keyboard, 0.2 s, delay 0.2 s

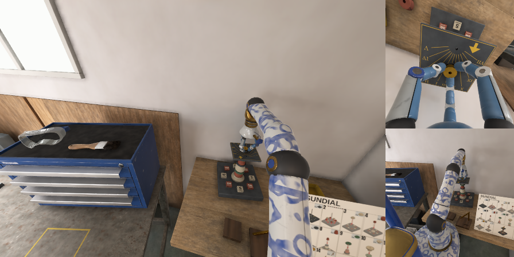R 291 489 576, 4 100 1, -93 3 36, 21, tips 0 -17 146, 17 9 145, -16 10 145. Base. Camera 771, 0 53 85, 100 0 0

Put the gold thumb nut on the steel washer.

> a1 e24 x15
